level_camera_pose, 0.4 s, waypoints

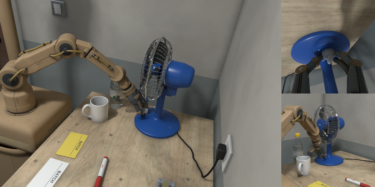R 71 596 823, 56 83 10, 14 -21 97, 25, tips 0 -19 122, 10 21 123, -10 18 123. Camera 651, 5 52 85, 100 -9 0
R518649456556583510514479597025t500500500i500500500m500500500

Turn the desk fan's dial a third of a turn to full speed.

R518649456553584510538466586023t500498500i500501500m500494500
